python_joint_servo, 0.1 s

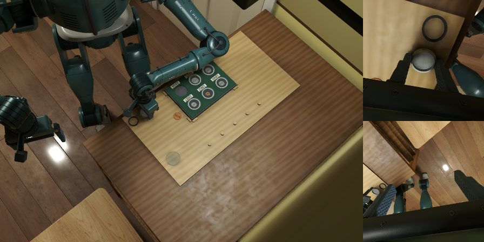R joints 105 40 -87 84 -79 104 -135, 509 -219 1095, 0 0 -100, 0 -100 0, 110. L joints 54 34 -74 115 61 -97 10, 367 103 825, 0 0 -100, -90 -43 0, 45. Torso joints 383. Base. Camera 981 52 2141, -38 12 -92, 27 96 1
right.servo_j([1.841, 0.695, -1.518, 1.459, -1.386, 1.815, -2.348])
right.gripper.move(0.110)
left.servo_j([0.946, 0.594, -1.290, 2.002, 1.066, -1.692, 0.174])
left.gripper.move(0.045)
torso.move(0.383)
base.move(0.000, 0.000, 0.000)

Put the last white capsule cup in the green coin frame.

left.servo_j([0.956, 0.594, -1.281, 2.012, 1.080, -1.707, 0.180])
left.gripper.move(0.038)
